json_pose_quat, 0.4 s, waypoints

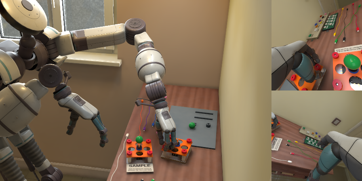R 618 -332 319, 0 0 -100, 100 0 0, 119, tips 21 -14 152, 30 130 154, 6 130 155. L 788 66 75, 1 -1 -100, -81 59 -2, 29, tips 22 -33 153, 33 -83 155, 9 -82 154. Base. Camera 1216 -1279 1059, -35 82 -45, 92 40 1
{"right": {"position": [0.618, -0.332, 0.319], "rotation": [0.000, 0.707, 0.707, 0.000], "gripper": 0.119, "thumb": [0.021, -0.014, 0.152], "index": [0.030, 0.130, 0.154], "middle": [0.006, 0.130, 0.155]}, "left": {"position": [0.788, 0.066, 0.075], "rotation": [0.004, -0.452, 0.892, -0.007], "gripper": 0.029, "thumb": [0.022, -0.033, 0.153], "index": [0.033, -0.083, 0.155], "middle": [0.009, -0.082, 0.154]}, "base": [0.000, 0.000, 0.000]}

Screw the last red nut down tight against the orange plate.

{"right": {"position": [0.618, -0.331, 0.319]}, "left": {"rotation": [0.028, -0.674, 0.737, -0.030], "gripper": 0.028, "index": [0.034, -0.082, 0.155]}}
